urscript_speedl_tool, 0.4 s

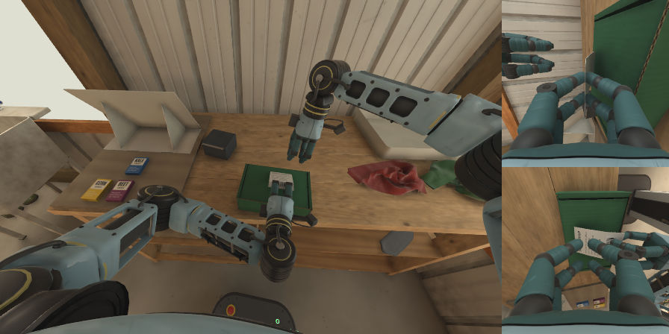R 138 359 368, -16 98 -11, -17 -14 -98, 5, tips 18 -11 131, 19 11 131, -19 11 131, -19 -11 131. L 90 419 297, 17 24 96, -5 97 -24, 0, tips 18 5 130, 19 -5 130, -19 -5 130, -19 5 130. Base. Head 10 48. Camera 1397, 0 74 67, 100 0 0

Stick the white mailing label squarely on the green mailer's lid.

speedl(in_tool([-0.001, 0.000, 0.000, 0.00, 0.00, 0.00]), a=5) # right
rq_move(242) # right
set_thumb([0.000, 0.000, 0.000]) # right
set_index([0.000, 0.000, 0.000]) # right
set_middle([0.000, 0.000, 0.000]) # right
set_ring([0.000, 0.000, 0.000]) # right
speedl(in_tool([-0.003, 0.040, 0.010, -0.29, 0.01, 0.01]), a=5) # left
rq_move(255) # left
set_thumb([0.000, 0.000, 0.000]) # left
set_index([0.000, 0.000, 0.000]) # left
set_middle([0.000, 0.000, 0.000]) # left
set_ring([0.000, 0.000, 0.000]) # left
set_base([0.000, 0.000, 0.000])
set_head([0.00, 0.00])
